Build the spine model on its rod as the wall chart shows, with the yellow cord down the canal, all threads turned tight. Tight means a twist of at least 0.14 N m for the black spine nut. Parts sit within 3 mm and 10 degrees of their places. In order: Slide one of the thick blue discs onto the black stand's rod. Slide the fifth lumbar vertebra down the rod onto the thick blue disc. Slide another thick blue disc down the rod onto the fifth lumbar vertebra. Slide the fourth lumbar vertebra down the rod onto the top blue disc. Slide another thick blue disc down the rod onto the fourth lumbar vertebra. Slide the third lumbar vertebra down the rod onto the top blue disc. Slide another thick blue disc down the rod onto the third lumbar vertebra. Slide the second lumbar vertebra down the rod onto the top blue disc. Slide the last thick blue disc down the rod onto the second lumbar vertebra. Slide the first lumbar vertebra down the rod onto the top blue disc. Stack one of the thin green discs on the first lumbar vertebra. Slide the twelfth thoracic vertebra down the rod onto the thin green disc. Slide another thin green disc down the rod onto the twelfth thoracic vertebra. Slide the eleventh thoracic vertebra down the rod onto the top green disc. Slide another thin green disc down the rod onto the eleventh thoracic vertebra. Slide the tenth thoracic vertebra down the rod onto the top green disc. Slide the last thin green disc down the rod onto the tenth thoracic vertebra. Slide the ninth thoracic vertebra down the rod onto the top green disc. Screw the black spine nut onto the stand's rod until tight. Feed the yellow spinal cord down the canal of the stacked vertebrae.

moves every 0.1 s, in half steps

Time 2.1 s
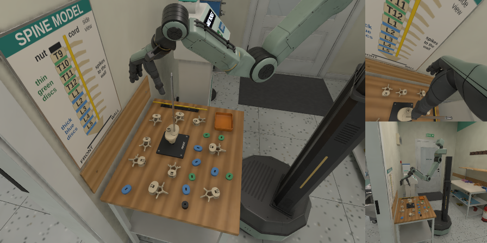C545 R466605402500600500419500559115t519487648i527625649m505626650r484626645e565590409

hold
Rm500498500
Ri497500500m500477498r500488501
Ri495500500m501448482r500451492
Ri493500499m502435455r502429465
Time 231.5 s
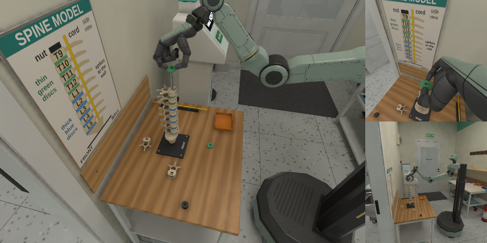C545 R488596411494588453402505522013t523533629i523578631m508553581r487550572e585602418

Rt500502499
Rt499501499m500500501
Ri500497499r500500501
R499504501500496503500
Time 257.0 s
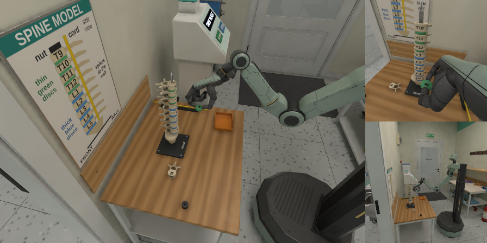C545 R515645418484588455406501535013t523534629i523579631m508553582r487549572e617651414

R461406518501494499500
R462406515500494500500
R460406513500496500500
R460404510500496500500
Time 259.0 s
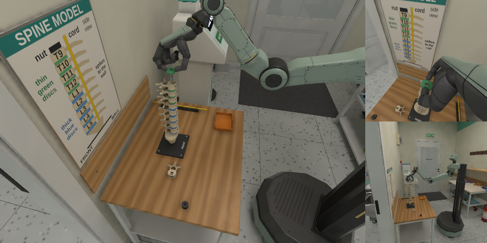C545 R488598411493589454403504523013t523534629i523579630m508553582r487549572e585605417

hold
R500502500
hold
hold
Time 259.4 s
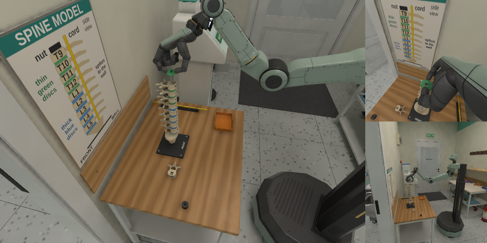C545 R488600411493589454403504523013t523534629i523579630m508553582r487549572e585606417

R500510500
R500522500
R500528500
R500528500
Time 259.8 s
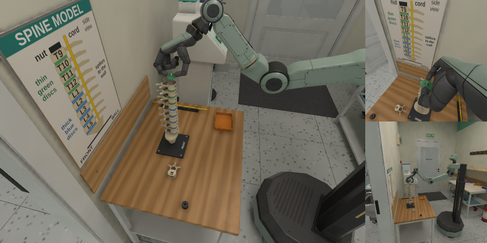C545 R488604411493589454403504523013t523534629i523578630m508553582r487549572e586608417

R500530500
R500530500t500502500
R500522500t500501500i500499500
R500508500t500499500i500501500
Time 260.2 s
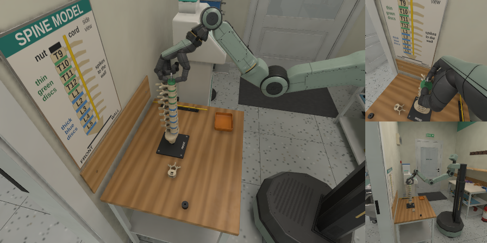C545 R488609411493589454403504523013t522533629i523578630m508553582r487549572e588612416

hold
R500502500t500499500i500502500
Rt500498500
Rt500498500i500502500
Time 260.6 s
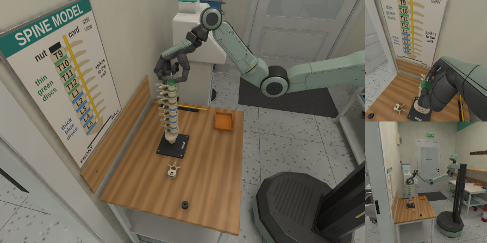C545 R488610411493589454403504523015t522532629i523580630m508553582r487549572e588613416

Rm500500501r500500501
Rm500500504r500499504
R501498504m500500506r500499505
R507490521m500500506r500499505
R513482540t500498500i500502500
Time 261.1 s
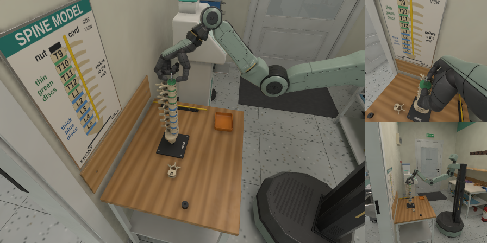C545 R488609413493589454403504523017t522531629i523582630m508552587r487548577e588612418

R533478554503502500500t500495500i499505500m500500502r500500502
R557486556504502502500t500493501i499506500
R573516527507502502500t500495500i499505500
R578550495508502500500
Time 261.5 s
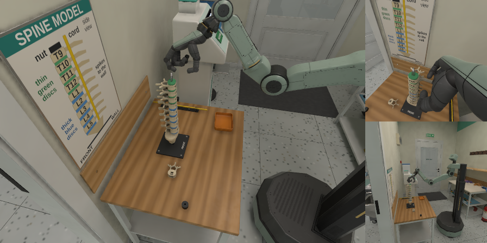C545 R500608423491590457403502525026t522525629i522587631m508552589r487548579e592618423

R570572472509502497500
R559582460509500497500
R546586453509500497500
R535590447509498497500
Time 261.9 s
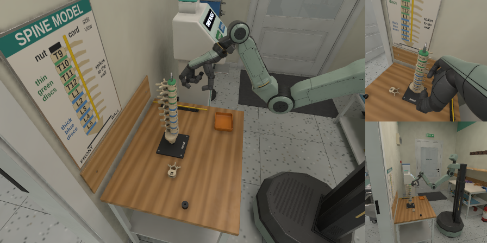C545 R513625416490593464404500527027t522524629i522588631m508552589r487548579e603638415

R520592442510498499500
R506592439511498497500
R491592439511498497500
R480590442510498499500
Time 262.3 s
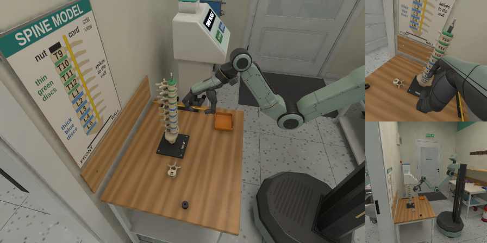C545 R514645403491596472403499525027t522524629i522588631m508552589r487548579e612650404

R472588441510498499500
R464586443510498499500
R460586444510500499500
R456584445508500500500
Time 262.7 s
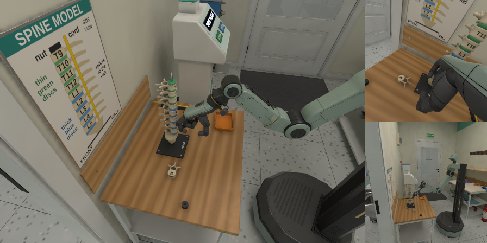C545 R507665391494598479403499524027t522524629i522588631m508552589r487548579e616653395

R454582447508498500500
R454582447510498502500
R456578448510500502500
R457572452510500502500
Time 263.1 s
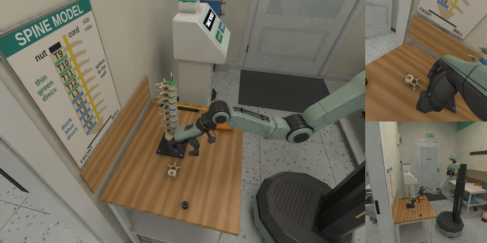C545 R497684379495599486403499522027t522524629i522588631m508552589r487548579e613651388

R464556462507500502500
R475538474504500502500
R488518487
R497504497
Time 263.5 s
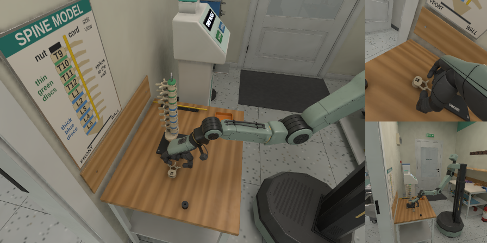C545 R492693373496599490402498522027t522524629i522588631m508552589r487548579e610648385

R500498500500500503500
hold
R497500500
R486510491
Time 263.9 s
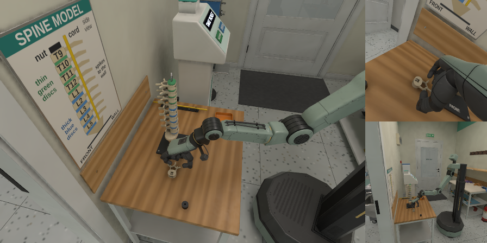C545 R491693373495599490402497522027t522524629i522588631m508552589r487548579e610648385

R475520483
R472532480500502500500
R476542481
R487540490
